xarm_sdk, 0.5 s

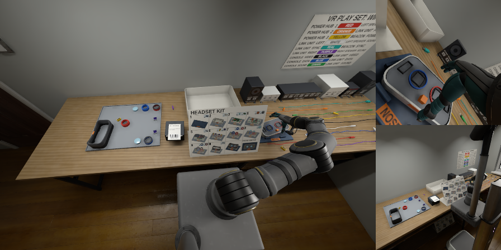R 439 -454 864, 15 -5 -99, 97 22 14, 81, tips 13 -21 98, 18 99 98, 3 100 99. Base. Head -5 55. Camera 11 151 1540, 57 -5 -82, -9 -100 0
arm.set_servo_cartesian([438.8, -453.9, 864.2, 172.0, 4.5, 101.9])
arm.set_gripper_position(850)
arm.move_thumb(12.6, -20.6, 97.8)
arm.move_index(17.9, 99.3, 98.3)
arm.move_middle(3.3, 99.7, 99.5)
base.move(0.0, 0.0, 0.0)
head.move(-5.1, 55.0)

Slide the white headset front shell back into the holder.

arm.set_servo_cartesian([440.2, -453.0, 833.5, 172.1, 4.6, 101.9])
arm.move_thumb(12.5, -20.9, 97.7)
arm.move_index(17.8, 99.5, 98.6)
arm.move_middle(3.8, 99.4, 99.7)
base.move(0.1, 0.1, 0.0)
